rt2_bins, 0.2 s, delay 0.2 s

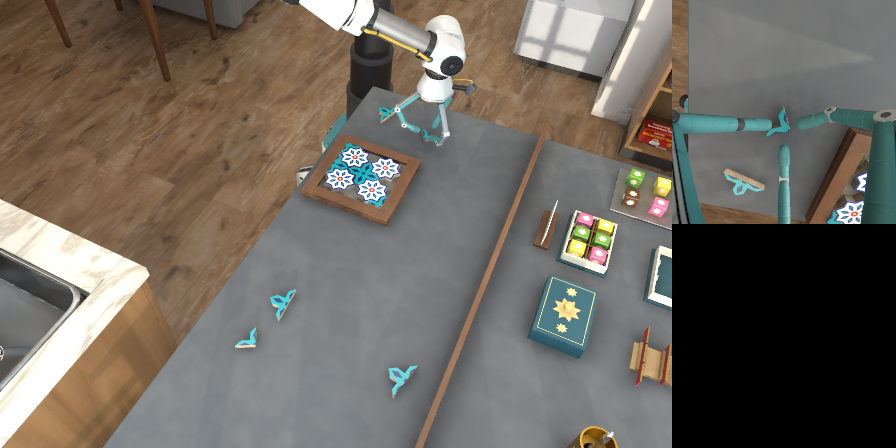R 322 -416 3, 0 0 -100, -28 -96 0, 37, tips 0 -25 167, 21 12 168, -22 12 168. Base. Camera 564 -1480 967, -27 57 -78, 90 43 0

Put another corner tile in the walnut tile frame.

0 128 128 128 128 128 128 201 128 128 128 128 128 128 128 128 128 128 128 128
